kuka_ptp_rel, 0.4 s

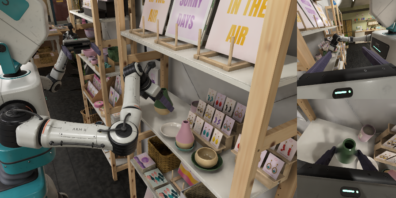R joints 79 32 -64 97 -127 86 48, 627 -122 76, 61 11 -78, 17 -99 0, 90. L joints 41 45 9 112 -51 87 -25, 365 171 285, 3 -99 -14, -100 -4 3, 128. Torso joints 381. Camera 132 -918 582, 41 79 -45, 88 -47 -2

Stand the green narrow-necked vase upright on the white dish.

R: PTP_REL {A1 -1.68, A2 9.74, A3 2.05, A4 7.27, A5 -0.73, A6 4.83, A7 6.90}
R: GRIP(68.4)
L: PTP_REL {A1 -0.06, A2 0.01, A3 0.06, A4 -0.07, A5 0.04, A6 0.05, A7 -0.06}
